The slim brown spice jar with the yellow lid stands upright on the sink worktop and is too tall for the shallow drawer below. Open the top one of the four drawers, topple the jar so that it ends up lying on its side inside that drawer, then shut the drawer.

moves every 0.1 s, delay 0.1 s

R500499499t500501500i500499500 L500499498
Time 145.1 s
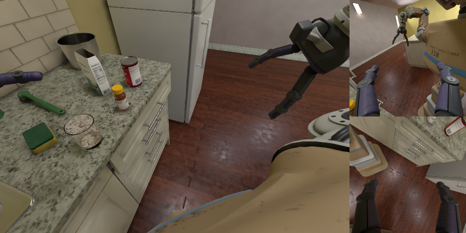C547 R554551324464590525490470595126t500426646i500574647e615495259 L440536288598515516514513402126t500575646i500426647e373544222

R500501503t500512500i500488500e503501509
R500505510500500501500e507505521
R500510521500499503500t500511499i500489499e513513538
R499516532500498505500t500507499i500490499e514517547
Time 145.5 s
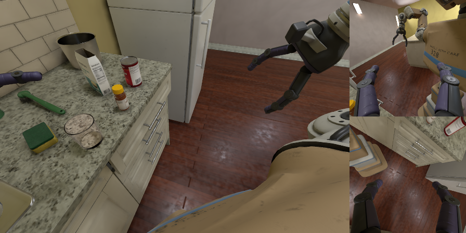C547 R553553329462589525490470595108t500438646i500562647e618498268 L440536288598515516514513402126t500575646i500426647e374544222

R496522539501497507500t500506500i500489500e510519548
R493526543502496508500t500506500i500488500
R489529542503496509500t500506500i500488500
R485531540503496509500t500507500i500490500
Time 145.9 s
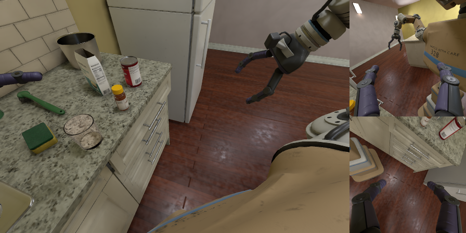C547 R550564346451584523488468594087t500445646i500549647e621506286 L440536288598515516514513402126t500575646i500426647e373545221

R481533537503496510500t500507500i500495500
R477534534503496510500t500508500i500496500
R473535530503496510500t500508500i500498500
R470535525503496509500t500505500i500485498
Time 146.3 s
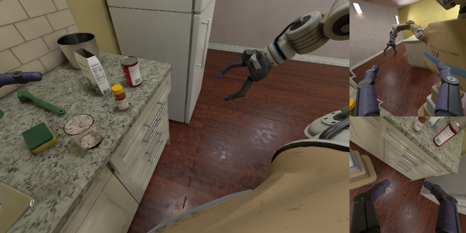C547 R540578360438576521487464592072t500454646i500543647e620519303 L440536288598515516514513402126t500575646i500426647e373545221

R467535521503496508500t500501500i500499500
R464536517503496507500t500502500i500498500
R462535514504497507500t500501500i500507501
R461535511504497506500
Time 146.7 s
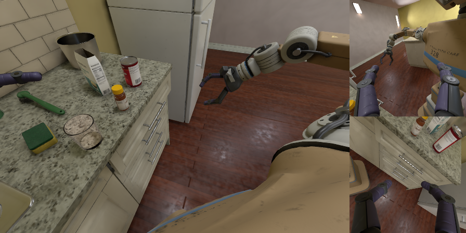C547 R525594368429568519485460590065t500457646i500539646e615536316 L440536287598515516514513402126t500575646i500426647e373545221

R461534509504498505500i500503500
R460534508504498504500
R459534507504498503500
R459534507503499502500
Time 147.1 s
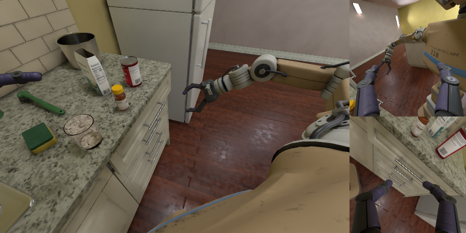C547 R509609372425563519484455588068t500457646i500542647e605554324 L440536287598515516514513402126t500575646i500426647e373545221

R458535507504500502500
R460534507504500501500
R462534508504500500500
R463534510504500500500
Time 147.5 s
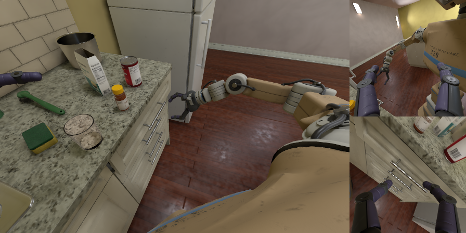C547 R492624376423561521484451586068t500457646i500542647e590569328 L440536287598515516514513402126t500575646i500426647e374545221

R468533510504501500500
R473533509504501499500
R479530508503501499500
R482528506
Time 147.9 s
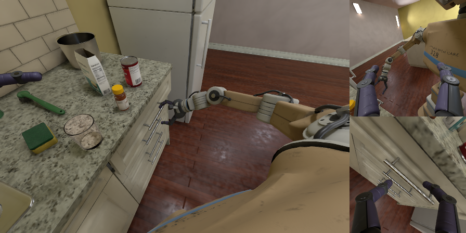C547 R481638380424560523484447584068t500457646i500542647e575578329 L440536287598515516514513402126t500575646i500426647e374545221

R484525505
R485520504501501500500
R487516503
R490513502
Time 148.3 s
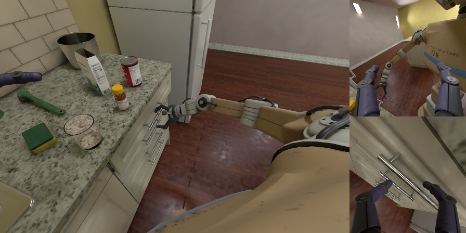C547 R474648382424560524484447583068t500457646i500542647e564582329 L440536287598515516514513402126t500575646i500426647e374545221

R493510502
R496507501
R498503500
R500500499
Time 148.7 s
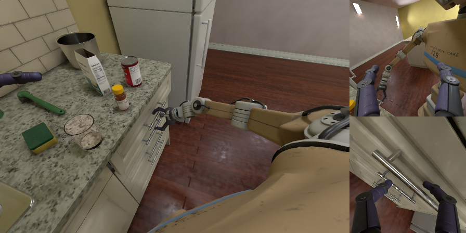C547 R472652383424560524485447583068t500457646i500542647e559583328 L440536287598515516514513402126t500575646i500426647e374545221

hold
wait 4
R501497497
hold
R501497498
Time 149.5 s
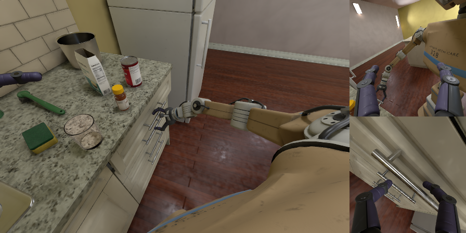C547 R472652383424560525485447583068t500457646i500542647e559583328 L440536287598515516514513402126t500575646i500426647e374545221

hold
hold
R503498497
R507498496
R512498495
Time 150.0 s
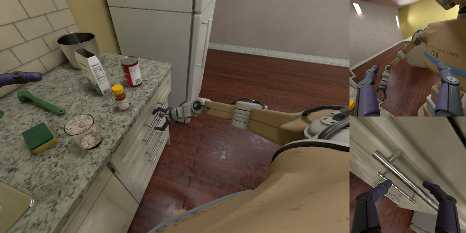C547 R473652383424560525485447583068t500457646i500542647e561583328 L440536287598515516514513402126t500575646i500426647e374545221

R517499493
R522499492
R528500490
R534499489i500497500
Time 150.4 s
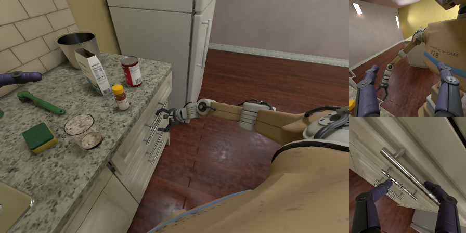C547 R480652380424560524484447583071t500457646i500544647e571584326 L440536287598515516514513402126t500575646i500426647e374545221

R538499488i500496500
R541500486
R544500485
R545500484i500496500
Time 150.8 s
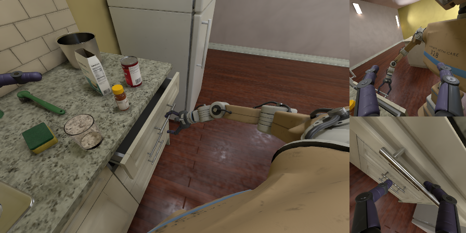C547 R494652376424560525485446583070t500457646i500543647e585582322 L440536287598515516514513402126t500575646i500426647e374545221

R545500484e534486490
R543500485
R542500485 L501499499
R538500486i500496499
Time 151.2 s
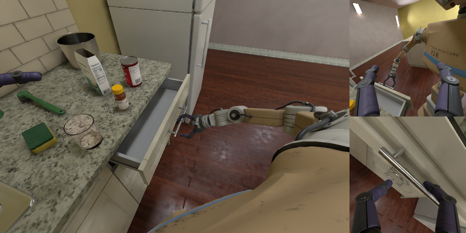C547 R512652370424560525485446583069t500457646i500543647e599576318 L440536287598515516514513402126t500575646i500426647e374545221

R534500488
R528500490
R522499491
R515499493
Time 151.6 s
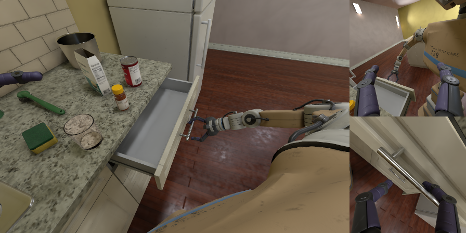C547 R525652366424560525485447583066t500457646i500540646e606571315 L440536288598515516514513402126t500575646i500426647e373545221

R510499495i500499500
Ri500501501
Ri500502501
R500498499i500502501
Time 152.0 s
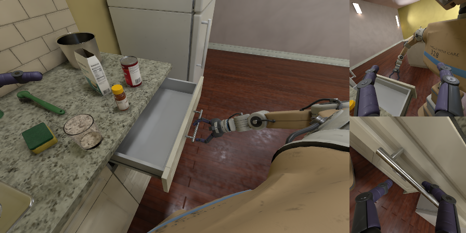C547 R528652365424560525485447583067t500457646i500541647e607570314 L440536288598515516514513402126t500575646i500426647e373545221

hold
Ri500501500
R499495499
R499490499
R502483498
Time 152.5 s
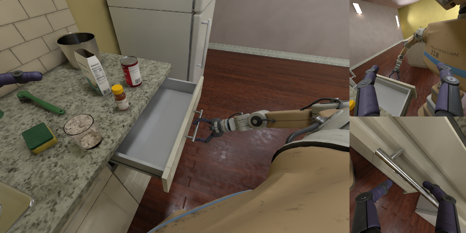C547 R528650365424560525485447583068t500457646i500542647e608569314 L440536288598515516514513402126t500575646i500426647e373545221

R506477496
R508469496498500501500
R508463495496501502500t500496500i500504500
R503456496494501503500
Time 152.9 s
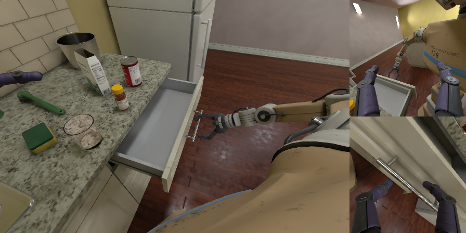C547 R531639364424560524486449585069t500457646i500542647e612558315 L440536287598515516514513402126t500575646i500426647e373545221

R495450496492500505500t500497500
R482450498490500506500
R470453499489501506500
R461458501489502506500
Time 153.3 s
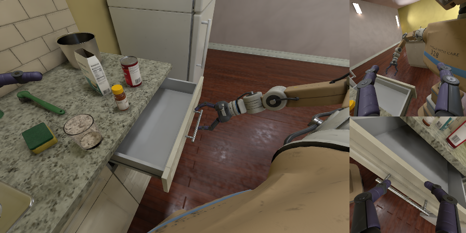C547 R524619363420557517490460591075t500454646i500546647e614547317 L440536288598515516514513402126t500575646i500426647e373545221

R456462502489502505500
R454466504490502504500
R452467505490502503500
R451469506491502502500e463525525
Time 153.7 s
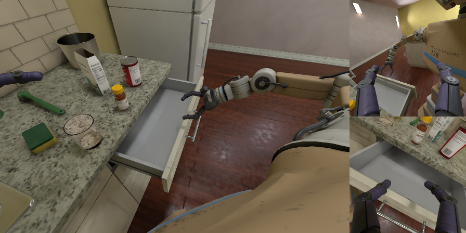C547 R505605365417554511496474597075t500454646i500546647e606557322 L440536288598515516514513402126t500575646i500426647e373545221

R450471506491502501500
R448473507492503500500
R447476507492503499500
R447480507493503498500
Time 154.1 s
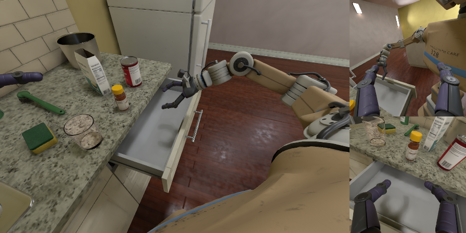C547 R484595368417555507500487599075t500454646i500546647e587563333 L440536287598515516514513402126t500575646i500426647e374545221

R446484507492503498500
R446490506492503498500
R451497505494502498500
R458503503496502499500
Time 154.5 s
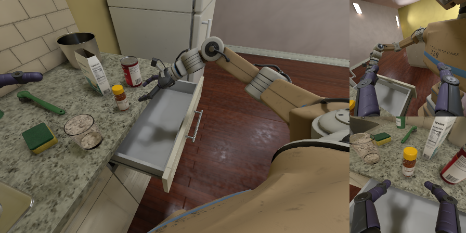C547 R462591371419558503502498600075t500454646i500546647e563562340 L440536287598515516514513402126t500575646i500426647e374545221

R468507502498502499500
R479509501
R487507500
R495503499
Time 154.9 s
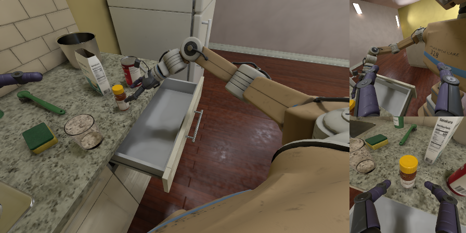C547 R451595372419559503504500600075t500454646i500546647e552561340 L440536287598515516514513402126t500575646i500426647e374545220

hold
R501499499500500500500
R501499499
hold
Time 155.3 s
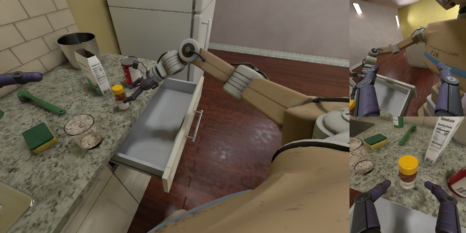C547 R450595372419559503504500600075t500454646i500546647e552561340 L440536287598515516514513402126t500575646i500426647e374545221

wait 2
R499500499
R495503499
R490507499
R486509499t500505500i500495500
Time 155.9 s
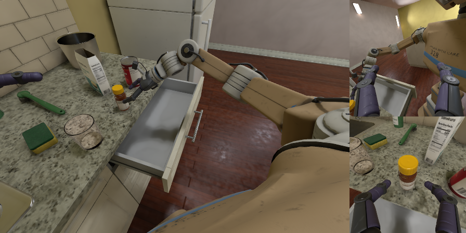C547 R449597372419559503504500600075t500454646i500546647e549562339 L440536287598515516514513402126t500575646i500426647e374545221

R486509499
R487509498t500505500
R491507498t500505500i500495500
R493505499t500505500i500495500
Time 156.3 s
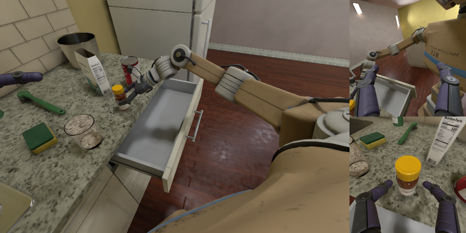C547 R443601372419559503503500600066t500459646i500541647e544562338 L440536287598515516514513402126t500575646i500426647e374545221

R495502499t500505500i500495500
R498501499t500505500i500495500
R500500498t500505500i500495500
Rt500505500i500495500
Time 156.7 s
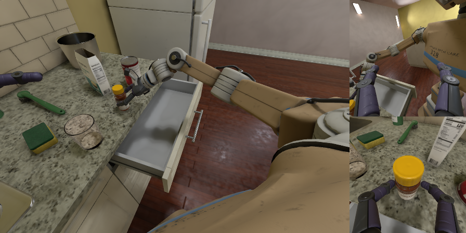C547 R441603373419559503504500600054t500465646i500536647e542562338 L440536287598515516514513402126t500575646i500426647e374545221

Rt500505500i500495500
Rt500505500i500495500
Rt500505500i500494500
Rt500505499i500492498
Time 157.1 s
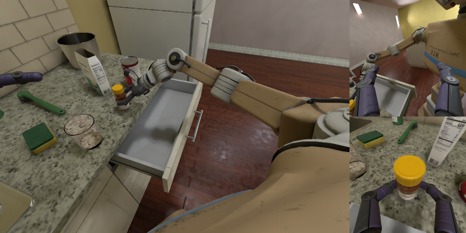C547 R441603373419559503504500600045t500470646i500531647e542562338 L440536287598515516514513402126t500575646i500426647e374545221

Rt500513496i500479494
Rt500522492i500466487
R502497499t500524491i500464486
R505493499t500525491i500463485
R509488499
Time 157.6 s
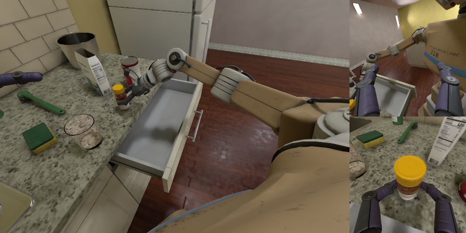C547 R441602373419559503504500600041t500472645i500530646e542562338 L440536287598515516514513402126t500575646i500426647e374545220

R515483499503497499500
R519480500506494497500
R520482500509491495500
R518486500511488494500
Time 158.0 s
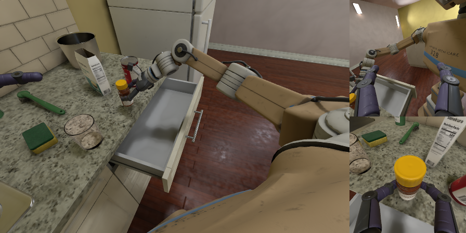C547 R448596373422562502496492600041t500472645i500530646e547558340 L440536287598515516514513402126t500575646i500426647e374545220

R517488501512487493500
R517489500512487493500
R519491501512487493500
R519493501512487493500
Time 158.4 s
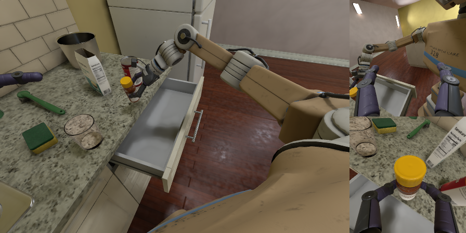C547 R455592374428569499476476594041t500472645i500530646e548550342 L440536287598515516514513402126t500575646i500426647e374545220

R519494501512487493500
R518495501512488494500
R515497500509491495500
R510498499506494496500
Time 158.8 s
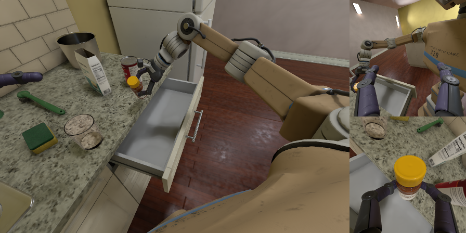C547 R462591375434575500459464584041t500472645i500530646e550546343 L440536287598515516514513402126t500575646i500426647e374545220

hold
hold
hold
R501499498
hold
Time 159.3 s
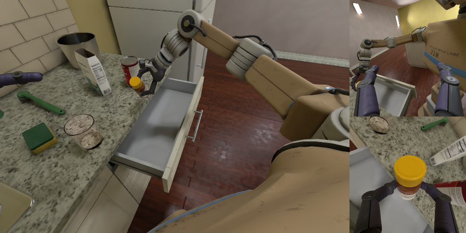C547 R463591376436576500456463582041t500472645i500530646e550545343 L440536287598515516514513402126t500575646i500426647e374545220

hold
hold
R501499497
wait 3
R505498499503497499500
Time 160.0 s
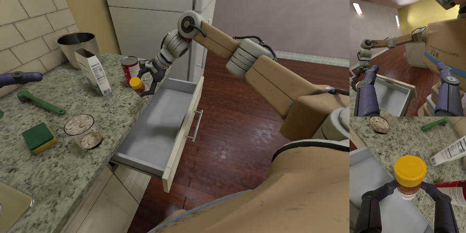C547 R463591375436576500456463582041t500472645i500530646e550545343 L440536287598515516514513402126t500575646i500426647e374545220

R509498500506494497500e500491501
R513499500509491496500e504488502
R516502501511489494500e505487500
R517505501512488493500e503489501
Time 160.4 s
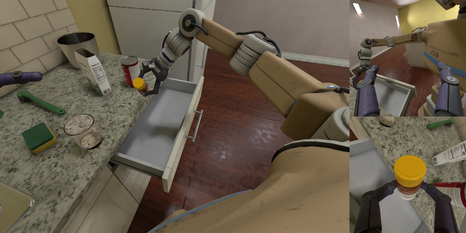C547 R468592376440580502445457571041t500472645i500530646e553541344 L440536287598515516514513402126t500575646i500426647e374545220

R517507501512487493500
R515510500512487493500
R514513501513487493500
R511514500513487493500
